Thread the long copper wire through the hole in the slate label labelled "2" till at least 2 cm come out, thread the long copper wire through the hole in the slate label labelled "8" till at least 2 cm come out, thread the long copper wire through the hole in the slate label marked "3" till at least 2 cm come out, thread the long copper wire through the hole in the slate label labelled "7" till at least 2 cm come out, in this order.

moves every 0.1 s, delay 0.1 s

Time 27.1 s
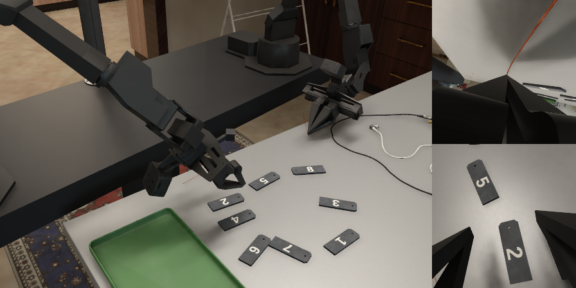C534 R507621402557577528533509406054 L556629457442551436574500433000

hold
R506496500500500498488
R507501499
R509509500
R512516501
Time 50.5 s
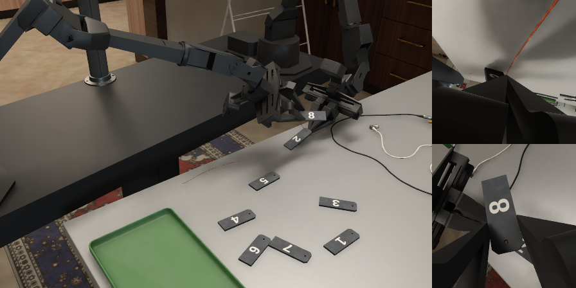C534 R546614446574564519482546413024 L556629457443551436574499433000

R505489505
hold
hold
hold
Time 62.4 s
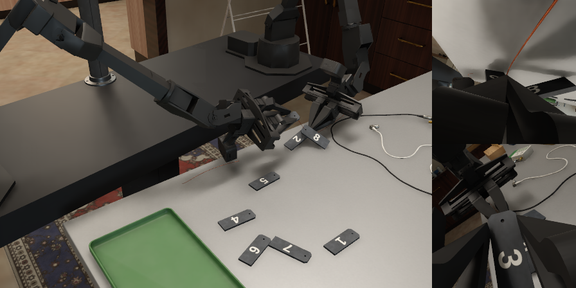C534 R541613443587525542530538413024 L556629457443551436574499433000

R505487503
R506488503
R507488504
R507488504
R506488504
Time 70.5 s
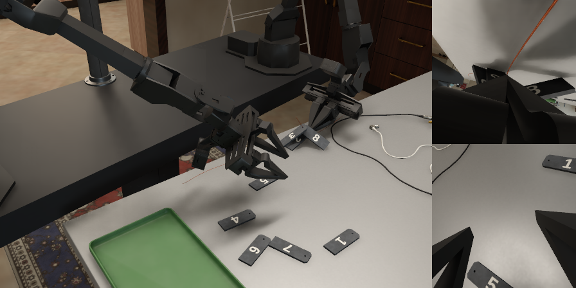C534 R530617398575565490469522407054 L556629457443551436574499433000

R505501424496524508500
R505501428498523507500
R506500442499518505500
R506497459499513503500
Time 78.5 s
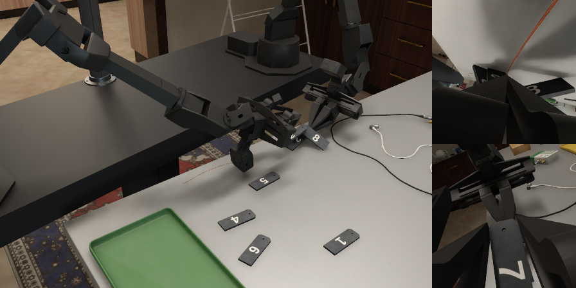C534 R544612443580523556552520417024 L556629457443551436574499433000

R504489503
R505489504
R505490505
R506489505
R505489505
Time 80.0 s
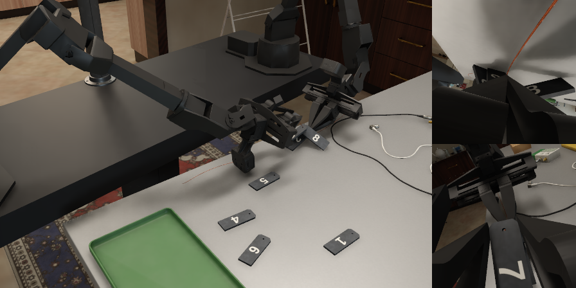C534 R545613445580523556552520417024 L556629457443551436574499433000

R505487502
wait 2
R504488502
R505489503
hold
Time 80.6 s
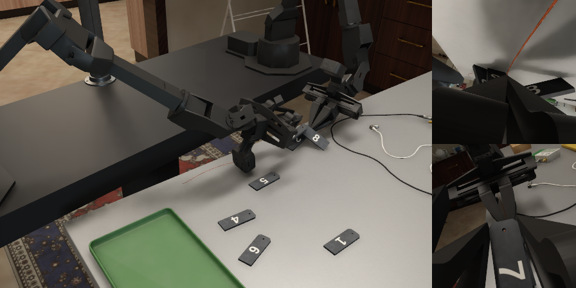C534 R545613445580523556552519417024 L556629457443551436574499433000

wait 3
R504488502
R505489502500500498500
R506492504499499500500
R507494506498499502500
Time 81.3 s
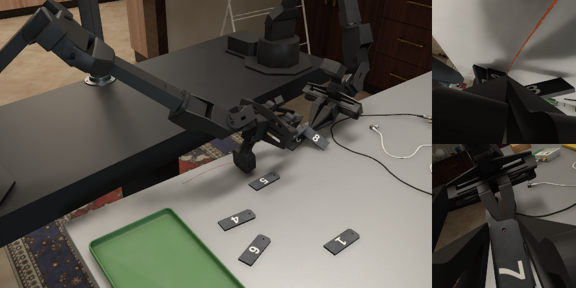C534 R545614445580523556552519417024 L556629457443551436574499433000

R509497508497498505500
R511498509495498507500
R511500511494498508500
R512500511493499507500
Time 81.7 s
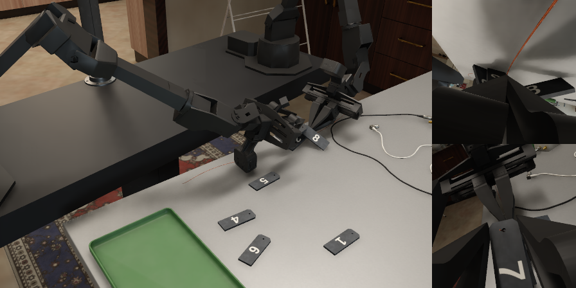C534 R547616447577530556552522417024 L556629457443551436574499433000

R511500511493499505500
R511498510494499503500
R510495508495499501500
R509491505496499500500
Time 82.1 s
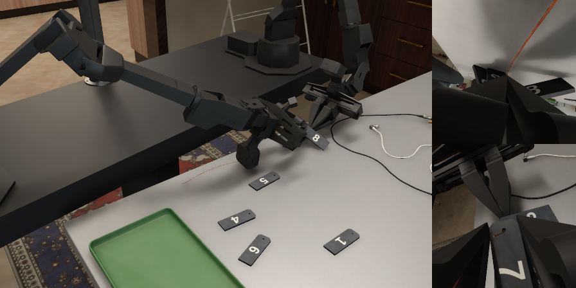C534 R549620449573541554549523416024 L556629457443551436574499433000

R507489503
hold
hold
hold
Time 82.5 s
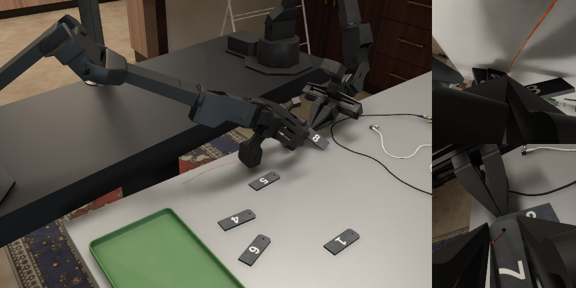C534 R550622450571545553549522416024 L556629457443551436574499433000

R504486502501500497500
hold
hold
hold
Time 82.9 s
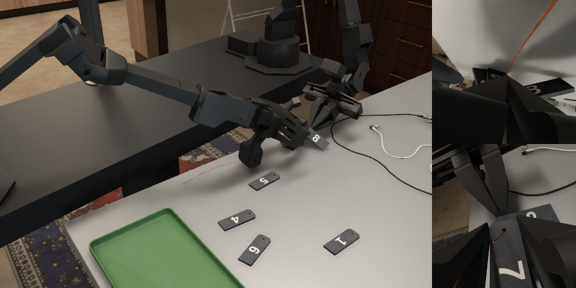C534 R550622450571545553550521416024 L556629457443551436574499433000

hold
L501494497498500500514
L501492498
L500490498497500501500
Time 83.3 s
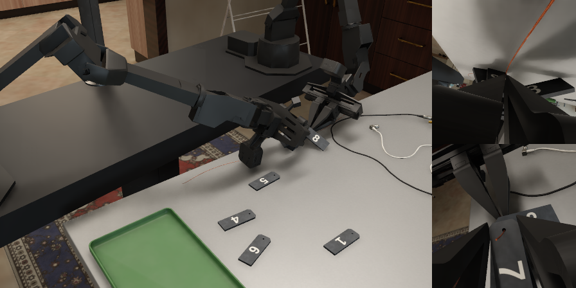C534 R550622450571545554550521416024 L556629457443551436574499433013

L502489500
L505488504497499501500
L511486510497498500500
R504487502 L517481516497496499516
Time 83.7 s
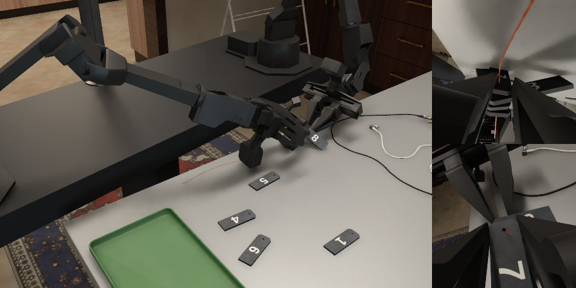C534 R550622450571545554550521416024 L555629458442550436574500433014

R505488502500500498500 L523472523496494498500
R505489503500499499500 L525465528494491496500
R507489506499498500500 L521457531493489495500
R507490509497498501500 L515451531491489493500
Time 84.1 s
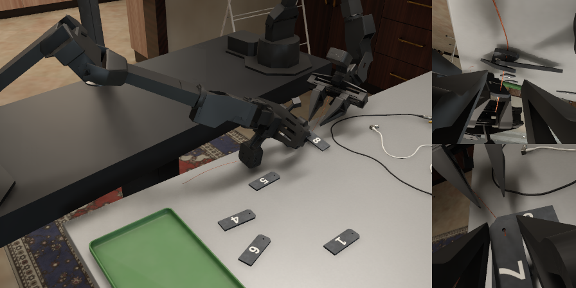C534 R551622450571546553549522416024 L561624464446550432578499437030

R508491511496498501500 L507447531490490491500
R508492512494498501500 L502445530488491489500
R508493513494498501500 L500447529487491487500
R508494511494499500500 L500451526487491487500
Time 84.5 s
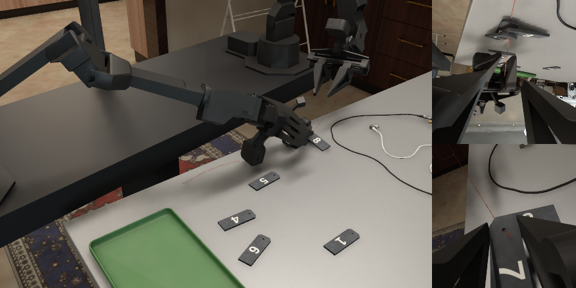C534 R552623452569551552549522415024 L565609474458547422584487447030

R507494510495499499500 L501460521488492488500
R507494508 L502469515491494491500
R507492507 L502480509494496494500
R506491505500500497524
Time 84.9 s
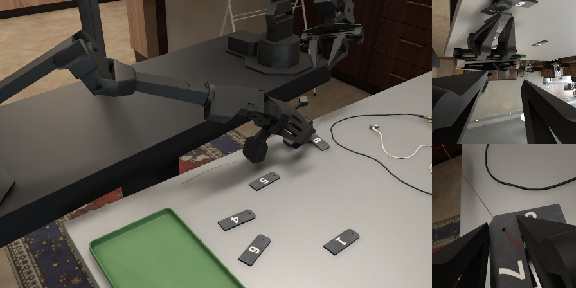C534 R553626454567556549548518414024 L565596482470541414585470456030

R505488504500500497500
R504487504
hold
R505485503
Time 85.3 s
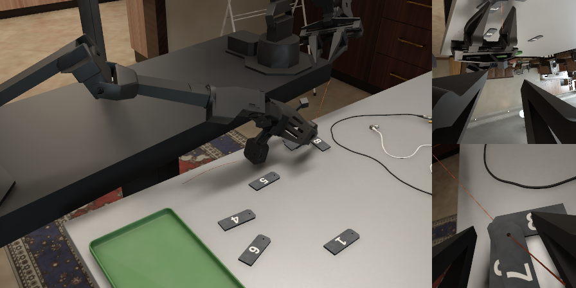C534 R554627455567556549548518414048 L565594483472540413585468458030

R505477502501500496500
R505469501502501495500
R504464499
R501459497
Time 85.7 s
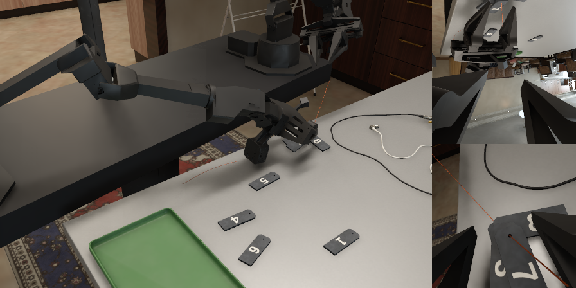C534 R554627455567556549548517414048 L565594483472540413585468458030

R495449492
R487443487501501495500
R478441480
R471440476501502495500
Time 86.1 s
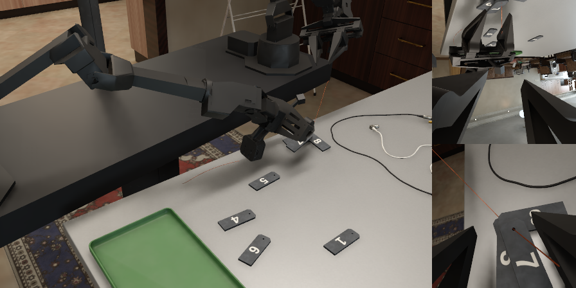C534 R551624454566557549549517414048 L565594483472540413585468458030

R468438475
R467435477502503494500
R470431482503502493500
R474429489503501492500
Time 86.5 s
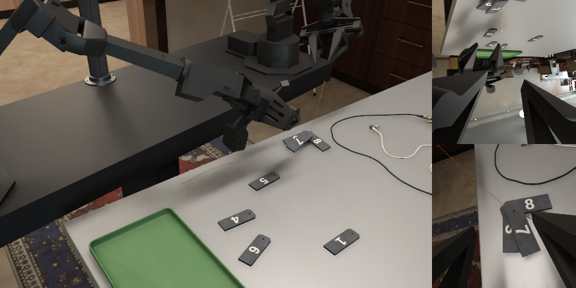C534 R540613447567556548549516414048 L565594483472540413585468458030

R480435494
R486445497502501494500
R491459499
hold
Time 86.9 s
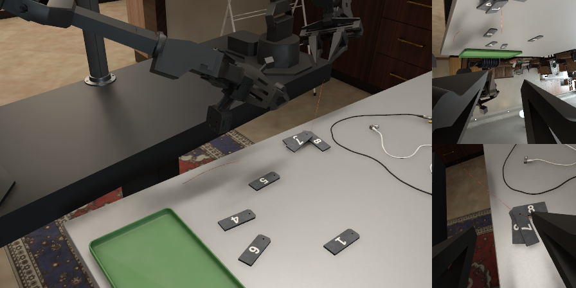C534 R533599444570553549548516414048 L565594483472540413585468458030

hold
hold
hold
hold
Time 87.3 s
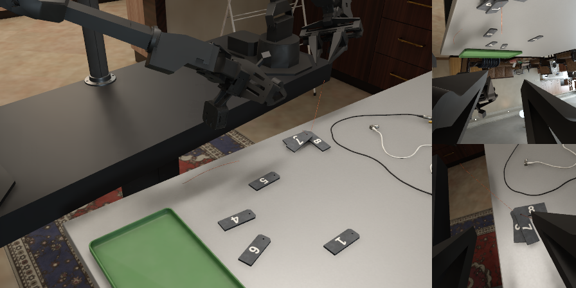C534 R532597444570553549548515414048 L565594483472540413585468458030

hold
hold
hold
hold
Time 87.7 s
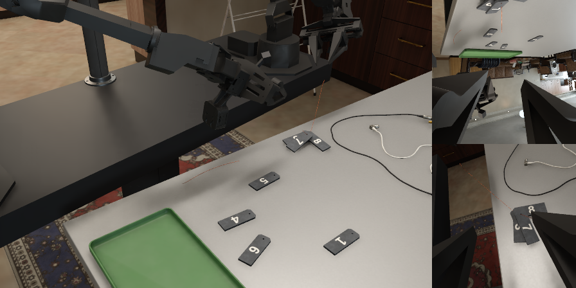C534 R532597444570553549548515414048 L565594483472540413585468458030

hold
hold
hold
hold
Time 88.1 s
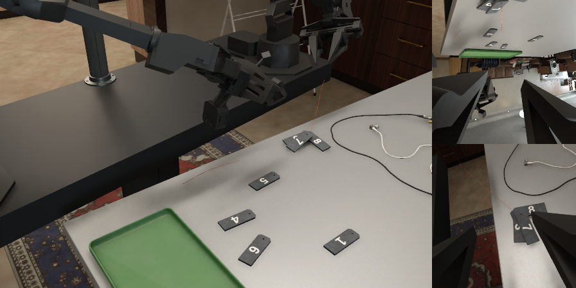C534 R532597444570553549548515414048 L565594483472540413585468458030

done
